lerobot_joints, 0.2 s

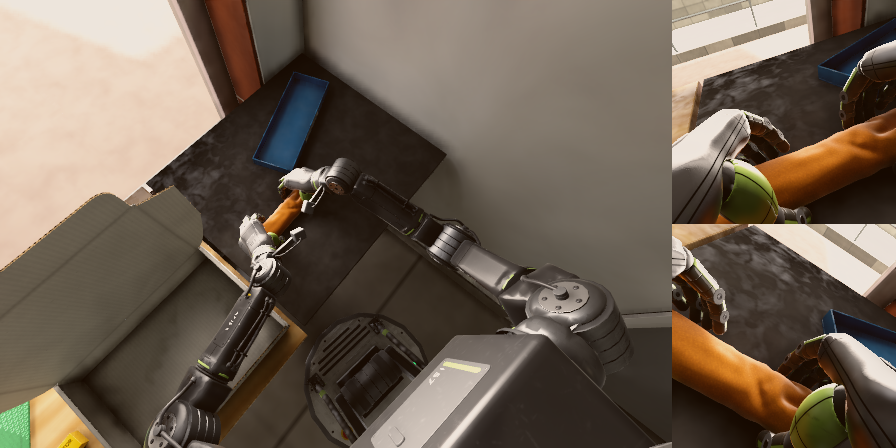R joints 29 17 -23 84 31 -66 11, 568 -133 17, -4 20 -98, 97 23 1, 59, tips 15 10 124, 21 84 125, 4 84 125, -12 85 122, -28 87 110. L joints 52 20 -82 88 8 -55 102, 546 -29 20, 19 -41 -89, -98 -15 -14, 59, tips 15 -10 124, 21 -84 125, 4 -84 125, -13 -85 121, -27 -87 109. Torso joints 452. Base. Camera 257 48 835, 22 -26 -94, -66 -75 5
{"right_j1.pos": 28.6, "right_j2.pos": 17.0, "right_j3.pos": -23.4, "right_j4.pos": 83.9, "right_j5.pos": 30.9, "right_j6.pos": -65.6, "right_j7.pos": 10.8, "right_grip.pos": 61, "right_thumb_x.pos": 15.3, "right_thumb_y.pos": 10.1, "right_thumb_z.pos": 124.0, "right_index_x.pos": 21.4, "right_index_y.pos": 83.7, "right_index_z.pos": 125.2, "right_middle_x.pos": 3.7, "right_middle_y.pos": 84.3, "right_middle_z.pos": 125.0, "right_ring_x.pos": -12.4, "right_ring_y.pos": 84.8, "right_ring_z.pos": 121.9, "right_little_x.pos": -27.8, "right_little_y.pos": 87.2, "right_little_z.pos": 109.5, "left_j1.pos": 51.6, "left_j2.pos": 20.2, "left_j3.pos": -82.3, "left_j4.pos": 88.2, "left_j5.pos": 7.7, "left_j6.pos": -55.2, "left_j7.pos": 101.6, "left_grip.pos": 62, "left_thumb_x.pos": 15.4, "left_thumb_y.pos": -9.7, "left_thumb_z.pos": 124.3, "left_index_x.pos": 21.0, "left_index_y.pos": -83.9, "left_index_z.pos": 125.3, "left_middle_x.pos": 4.0, "left_middle_y.pos": -84.3, "left_middle_z.pos": 125.0, "left_ring_x.pos": -12.7, "left_ring_y.pos": -84.8, "left_ring_z.pos": 121.4, "left_little_x.pos": -27.4, "left_little_y.pos": -86.5, "left_little_z.pos": 109.3, "t1.pos": 451.9, "forward.pos": 0.0, "left.pos": 0.0, "turn_left.pos": 0.0}

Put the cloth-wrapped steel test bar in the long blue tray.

{"right_j1.pos": 28.6, "right_j2.pos": 17.0, "right_j3.pos": -23.4, "right_j4.pos": 83.8, "right_j5.pos": 31.0, "right_j6.pos": -65.5, "right_j7.pos": 10.7, "right_grip.pos": 50, "right_thumb_x.pos": 15.3, "right_thumb_y.pos": 17.1, "right_thumb_z.pos": 124.0, "right_index_x.pos": 21.4, "right_index_y.pos": 78.7, "right_index_z.pos": 125.2, "right_middle_x.pos": 3.7, "right_middle_y.pos": 79.1, "right_middle_z.pos": 125.0, "right_ring_x.pos": -12.5, "right_ring_y.pos": 79.7, "right_ring_z.pos": 121.9, "right_little_x.pos": -27.8, "right_little_y.pos": 83.2, "right_little_z.pos": 109.5, "left_j1.pos": 51.6, "left_j2.pos": 20.1, "left_j3.pos": -82.3, "left_j4.pos": 88.2, "left_j5.pos": 7.7, "left_j6.pos": -55.2, "left_j7.pos": 101.5, "left_grip.pos": 52, "left_thumb_x.pos": 15.4, "left_thumb_y.pos": -14.7, "left_thumb_z.pos": 124.3, "left_index_x.pos": 21.0, "left_index_y.pos": -78.9, "left_index_z.pos": 125.3, "left_middle_x.pos": 4.0, "left_middle_y.pos": -79.3, "left_middle_z.pos": 124.9, "left_ring_x.pos": -12.7, "left_ring_y.pos": -79.8, "left_ring_z.pos": 121.4, "left_little_x.pos": -27.5, "left_little_y.pos": -82.5, "left_little_z.pos": 109.3, "t1.pos": 451.8, "forward.pos": -0.1, "left.pos": 0.0, "turn_left.pos": 0.0}
